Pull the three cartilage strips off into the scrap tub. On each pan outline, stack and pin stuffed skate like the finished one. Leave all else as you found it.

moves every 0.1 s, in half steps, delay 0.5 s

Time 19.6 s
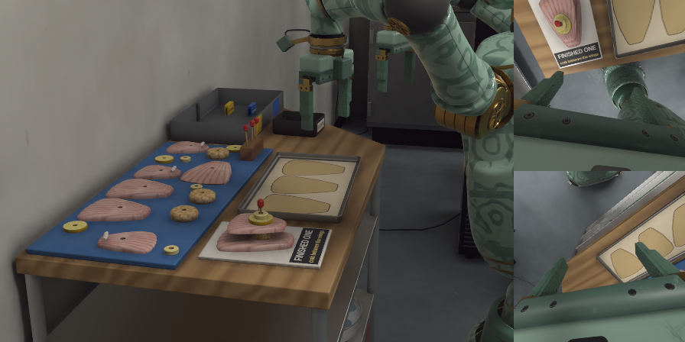C519 R579596679499600500437499422110e632548728 L532594593500600500563500578110e559532526

hold
B501502501
B505508503
B510517507
R496500498 L496502498 B515524510
B519531513
B522535515
B524538516
L499500497 B524538516
B523538515
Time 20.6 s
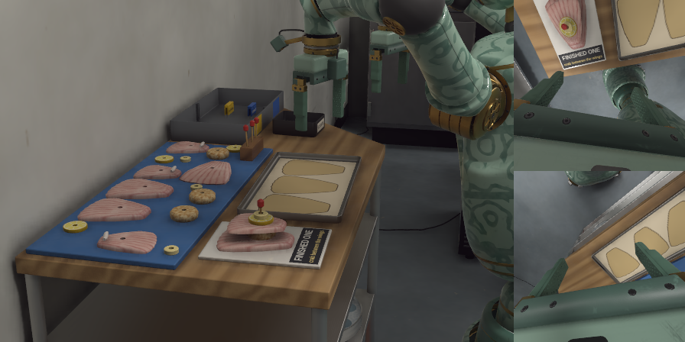C519 R573596676499600500438499422110e627548726 L528594590499600500561501579110e556532524

B520534514
B517528512
B514522509
B509514506
R502500501
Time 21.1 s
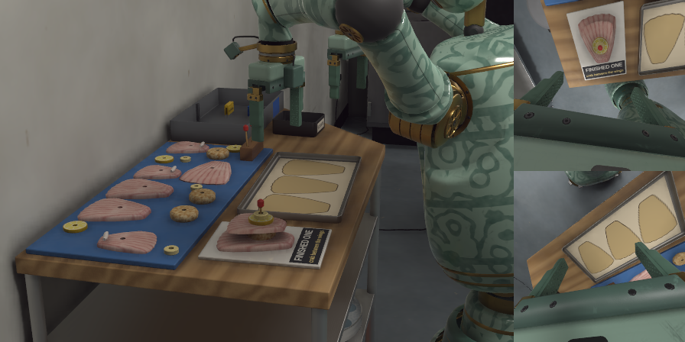C519 R547596664499600500442499418110e600548717 L507594575500600500557500582110e540532511

hold
hold
hold
hold
hold
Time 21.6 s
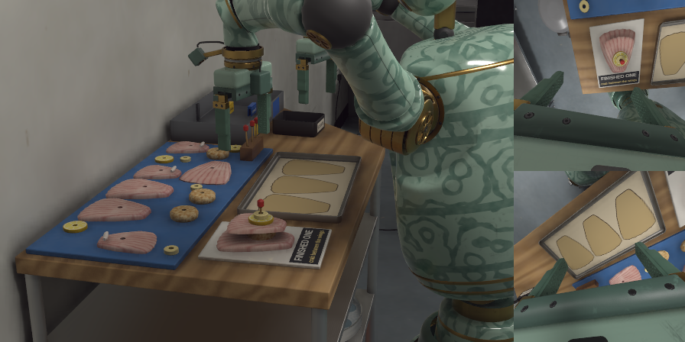C519 R532596655500600500445500416110e580548710 L494594565500600500554500584110e529532502

hold
hold
L499500497502498501500
L495500496504494500500
L493500492508490497500
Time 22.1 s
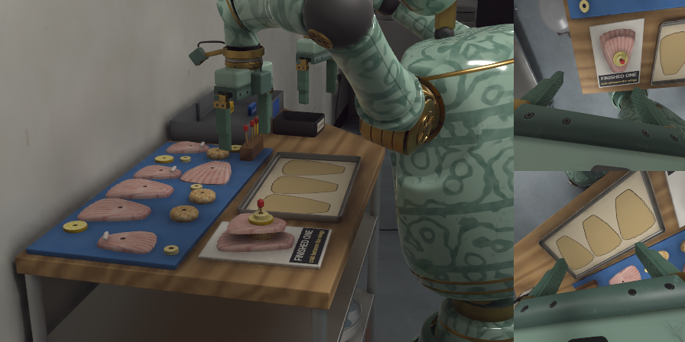C519 R532596655499600500445500416110e580548710 L495594565500600500554500584110e529532501

L489500490512484497500e499530473
L484502488518478495500e498544466
L480506486520474494500e498554462
L478510490524472491500e494566462
L477514493526472488500e487576463
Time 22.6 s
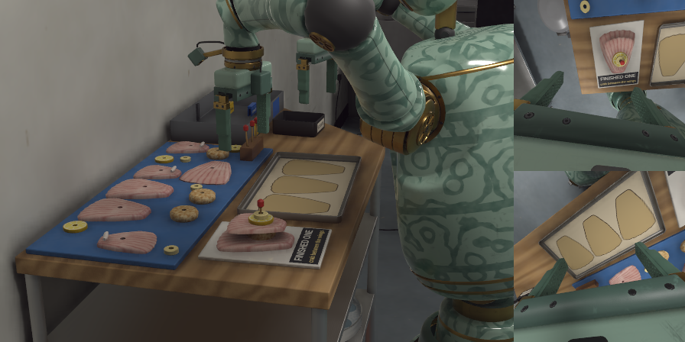C519 R533596655499600500445499416110e580548710 L494594565500600502552498586110e529533501

L476522500527472484500e480586468
L475528510526474482500e471592477
L477532525526476477500e460596490
L477534540524480474500e449594505
L480534557519486474500e437590521
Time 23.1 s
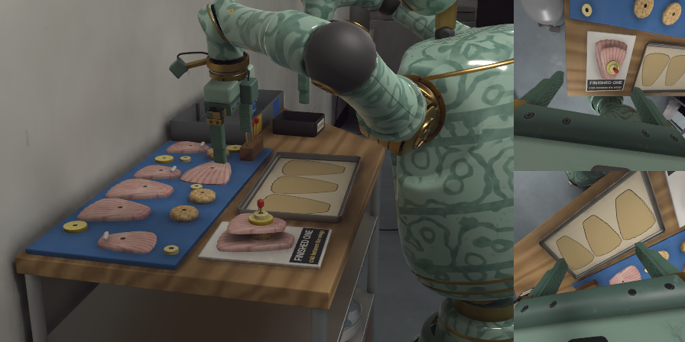C519 R533596655499600500445499416110e580548710 L489596562504598521531479593110e529545492

L486532573515492474500
L490528586508496477500e424566553
L498524594501500478500e422548567
L503516601494504484500e419524583
L506510600487506490500e425502588
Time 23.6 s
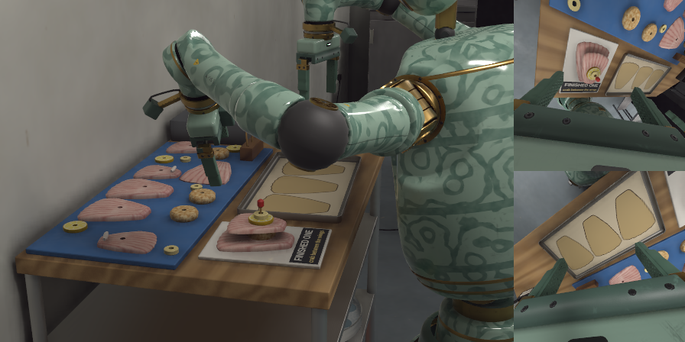C519 R533596655499600500445499416110e580548710 L483604568516588545504454588110e520569487

L508504595480504495500e433482595
L512500587475504501500e441464596
L509498575473502510500e454450593
L502494565471500515500e467436588
L498490550471498519500e479432581
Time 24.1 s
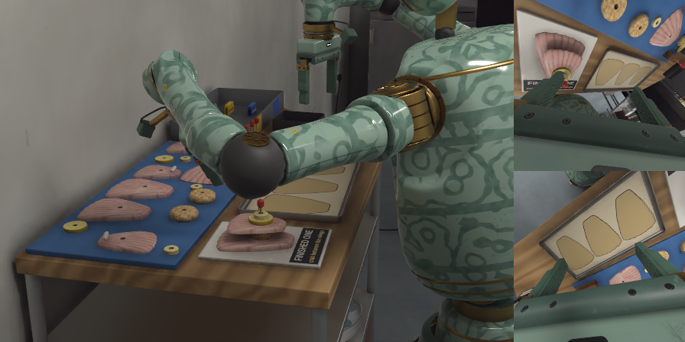C519 R532596655499600500445500416110e580548710 L481611592533582546494453588110e499585503

L495488539474494523500e490430573
L490486531475492524500e499430564
L485484522478492523500e503438555
L484482515481492522500e510444545
L485482508484492519500e511454534
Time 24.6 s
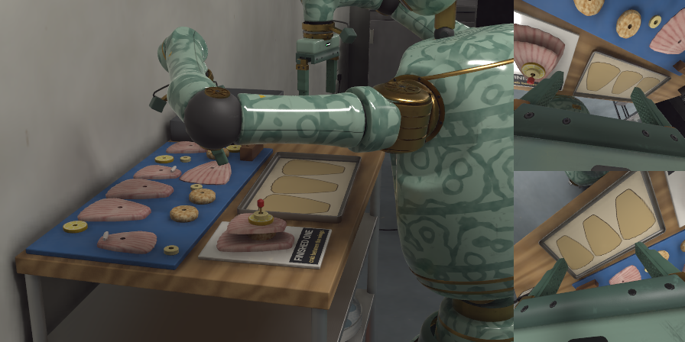C519 R532596655499600500445500416110e580548710 L483611613528593524498476597110e485574528

L487486505488494516500e510464525
L490490502492496512500e509474513
L496494500497496507500
L500496500
hold
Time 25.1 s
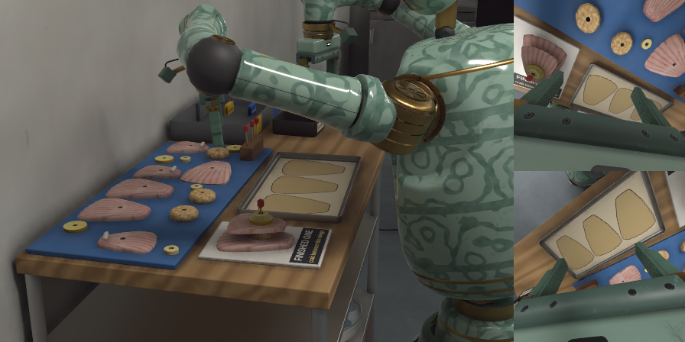C519 R533596655499600500445500416110e580548710 L479607620507600505494496600110e485557544

hold
hold
L501498498
R503496499e500504500 L501496498e499504497
Re497508501 Le498510499
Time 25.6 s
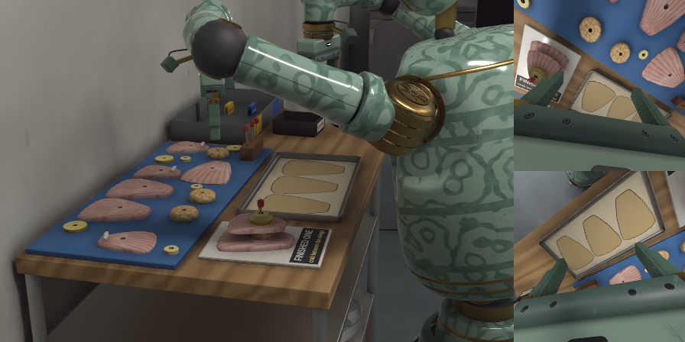C519 R533596655499600500445500416110e580548710 L477605620500600500490500600110e487551548

R500498500e497512501 L502498501e497514501
Re496514500 Le497514501
Re496516500 Le497516501
Re496516500 Le497516501
Re496518500 L501500498e497518501
R500500500e496516500 Le499516502
Re496514500 L500500500e499514502
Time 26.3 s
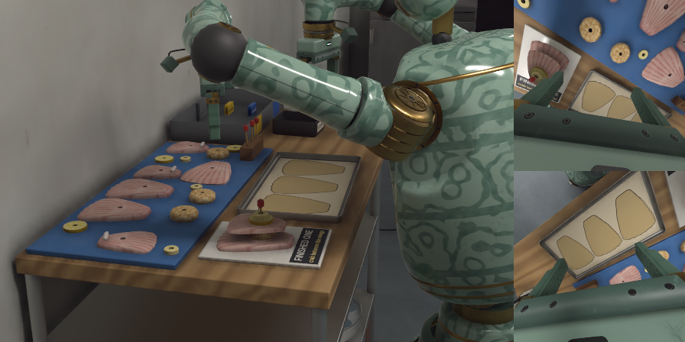C519 R533596655499600500445499416110e580549710 L477605620500600500490500600110e487553548

R500500500 Le499508502
hold
R503500499
hold
hold
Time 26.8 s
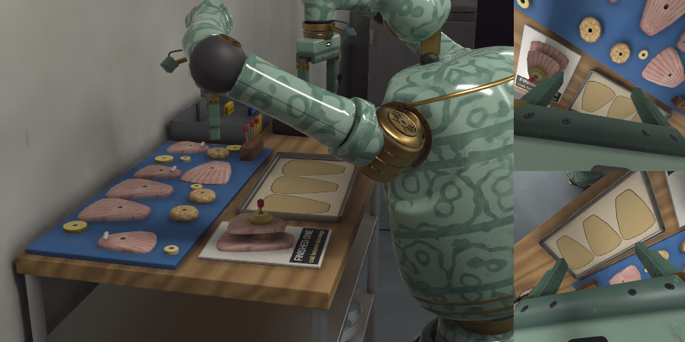C519 R532596655499600500445499416110e578554710 L477605620500600500490500600110e486558548

hold
R493504501499510497460 L493508514504496495460
R480510504498522495460 L481518531510488489460
R466520506493538492460 L465532554517480482460
R455526507491550491472 L452542573525472474460
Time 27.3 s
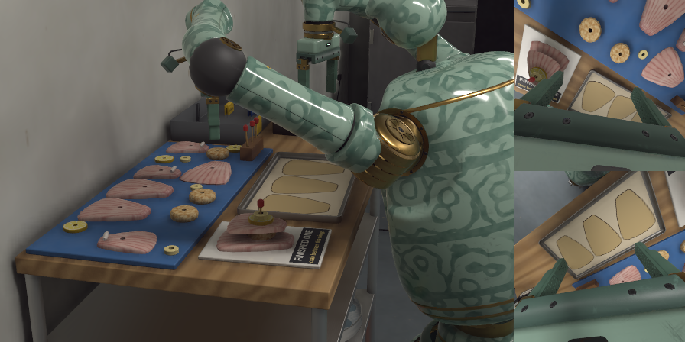C519 R533596655499600500445499416110e578555710 L477605620500600500490500600110e486559549

R445528509487558490500 L444550586529464472460
R440530509485564491500 L438552594533460472470
R438532509484568492500 L435554600539456474500
R436532509485568495500 L431554600540454477500e481584535
R435530507483566499500 L430552597542452478500e485588537
